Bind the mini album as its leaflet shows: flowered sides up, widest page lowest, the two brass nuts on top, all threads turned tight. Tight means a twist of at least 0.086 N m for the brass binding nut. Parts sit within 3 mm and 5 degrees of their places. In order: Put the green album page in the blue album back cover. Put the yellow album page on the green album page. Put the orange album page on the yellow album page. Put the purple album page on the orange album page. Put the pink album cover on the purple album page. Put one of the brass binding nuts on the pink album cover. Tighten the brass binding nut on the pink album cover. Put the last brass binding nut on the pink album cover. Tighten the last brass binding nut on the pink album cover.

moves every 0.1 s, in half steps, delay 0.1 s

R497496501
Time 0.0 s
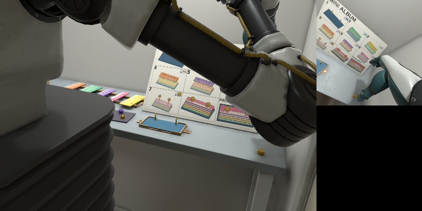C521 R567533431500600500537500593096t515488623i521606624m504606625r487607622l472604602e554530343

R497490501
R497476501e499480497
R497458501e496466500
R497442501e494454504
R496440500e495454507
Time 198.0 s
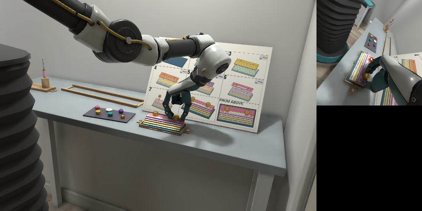C521 R522584454500600500410500543025t515527625i524567625m506567625r490540566l478539560e479520409

R496496499500506500500t500505500i500496500m500495500
R496496499500506500500t500505500i500496500m500495500
R496496499500506500500t500500499i500496500m500495500
R496496499500508500500i500496500m500499500
R496496499501514498500i500495500m500500499
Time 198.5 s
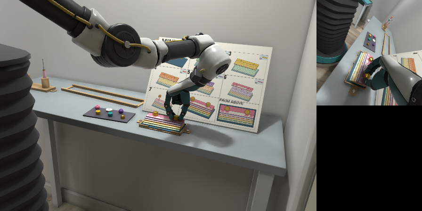C521 R522584454500600500412500547015t515531625i524562625m506561626r490540566l478539560e478522407

R498498499501522498500t500501500i499495500
R499498497500538500500t501505499i499499499m500496499
R498498499500552500500t501510498i499498499m500494499r500500497l501501498
R496498499500572500500t501508498i499499499m500495499
R496498499500588500500t501508498i499497499m500495498r500500497l501500497
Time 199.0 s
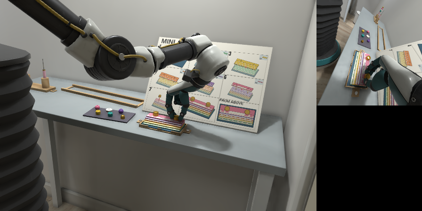C521 R522584454500600500430500572013t515532624i524559625m506560626r490540564l479539558e474532394

R496498500502598501500t501508498i499496499m500494498r500500497l501500498
R496498500502600501500t501509497i499495498m499494497l501500498
R496498500501600498500t501510497m499493497r500500497l500500498
R497498501501600498500r500500497l500500498
R497498501501602498500l500500498
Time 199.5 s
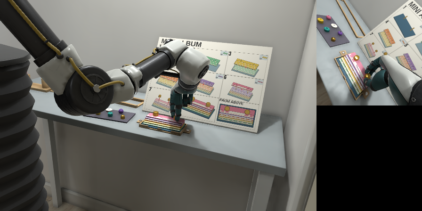C521 R522584454500600500496500600012t515532624i524559625m506560625r490540561l479540555e465542379

R498496499500600500500r500501497l500501498
R498498499500602500500
R498498499498600499500
R497498501498600499500t500510497r500501499l500501498
R497498501498600499500
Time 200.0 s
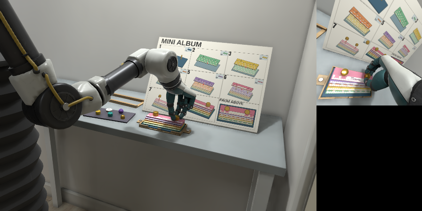C521 R522584454499600501578500563012t515533624i524559625m506560625r490541557l478540553e445551386

R498498499498600499500
R498498499496600499500r500501499
R498498499496602499500t500508498i499497499m500494498l500501500
R498498499498602499500t500506498m500495498r499502499
R498498499500600500500t500507498
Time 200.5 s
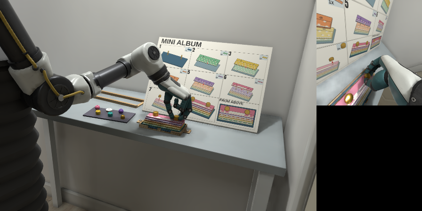C521 R522584454500600500598500482012t515532624i524559625m506560625r490542556l478542551e440547405

R496498499500598500500t500506498i500497499
R496496499500600500500
R496496499500600500500
R496496499500600500500
R496496499500594500500
